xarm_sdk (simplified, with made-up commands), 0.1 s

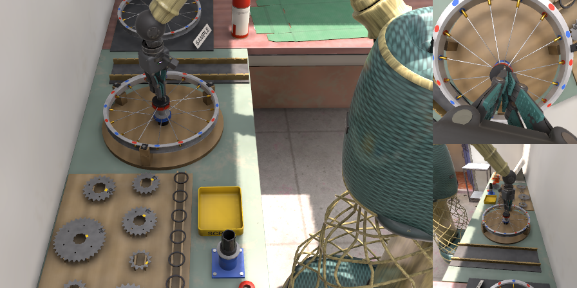R 767 -184 164, 0 0 -100, 61 79 0, 3. Base. Camera 375 949 1130, 12 -69 -72, -98 -18 0
arm.set_servo_cartesian([767.1, -183.7, 164.3, 179.9, -0.1, 142.3])
arm.set_gripper_position(24)
base.move(0.0, 0.0, 0.0)

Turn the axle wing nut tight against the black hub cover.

arm.set_servo_cartesian([777.1, -171.1, 163.0, 180.0, -0.1, 142.4])
arm.set_gripper_position(0)
